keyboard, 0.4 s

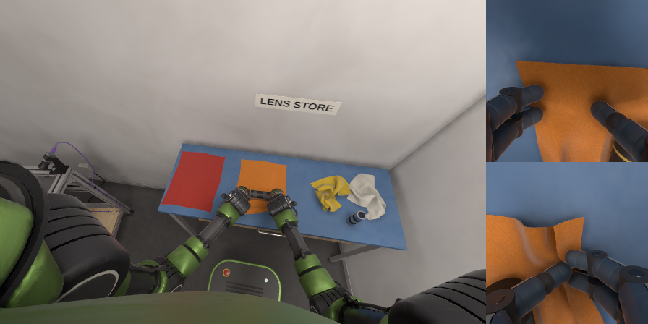R 145 962 319, 0 100 0, -16 0 -99, 0, tips 0 -5 143, 12 7 145, -12 7 145. L -9 960 330, 0 100 0, 16 0 99, 44, tips 0 31 146, 12 -30 146, -12 -30 147. Base. Camera 1818, 0 86 51, 100 0 0

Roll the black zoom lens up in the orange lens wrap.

L> w2 x15 thumb 0 -11 -3 index 0 8 -2 middle 0 8 -2
